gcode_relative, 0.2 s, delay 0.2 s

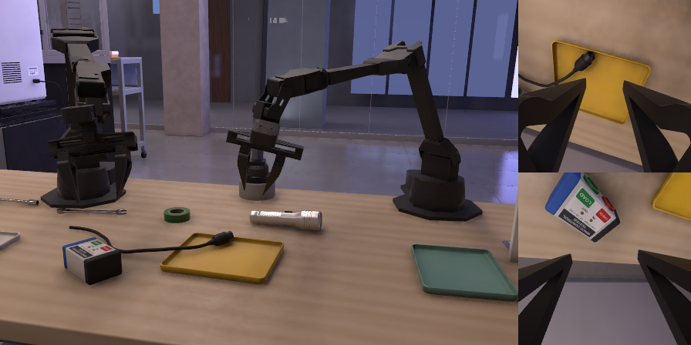R 489 -244 143, 43 17 -88, -19 98 10, 66. L 355 25 127, 7 -22 -97, 4 98 -22, 37. Camera 1285 108 395, -97 -8 -25, -8 100 1

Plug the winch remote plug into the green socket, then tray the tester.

T1 G91 G1 X8.6 Y4.8 Z-9.7 A-3.5 B-0.4 C6.6 S66.0
T2 G91 G1 X3.3 Y-15.3 Z-10.4 A2.0 B-0.8 C-8.2 S37.5
